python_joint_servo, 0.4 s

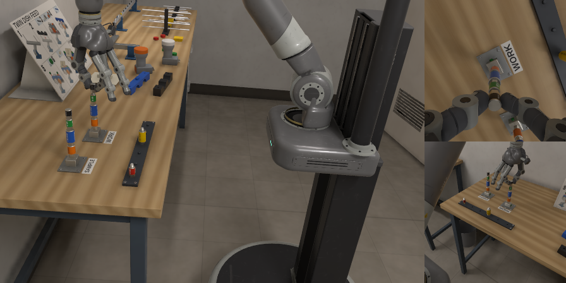R joints 10 33 18 73 -36 89 -170, 691 15 1053, 0 0 -100, -88 48 0, 10, tips 0 -19 175, 30 99 175, 0 15 177, -30 95 175. Torso joints 704. Base. Camera 367 1215 1541, -2 -88 -48, -100 -1 8
arm.servo_j([0.173, 0.581, 0.310, 1.275, -0.633, 1.557, -2.968])
arm.gripper.move(0.010)
arm.move_thumb(0.000, -0.019, 0.175)
arm.move_index(0.030, 0.099, 0.175)
arm.move_middle(0.000, 0.015, 0.177)
arm.move_ring(-0.030, 0.095, 0.175)
torso.move(0.704)
base.move(0.000, 0.000, 0.000)

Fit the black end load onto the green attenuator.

arm.servo_j([0.175, 0.583, 0.311, 1.282, -0.629, 1.544, -2.962])
arm.gripper.move(0.000)
arm.move_thumb(0.000, -0.009, 0.172)
arm.move_middle(0.000, -0.002, 0.171)
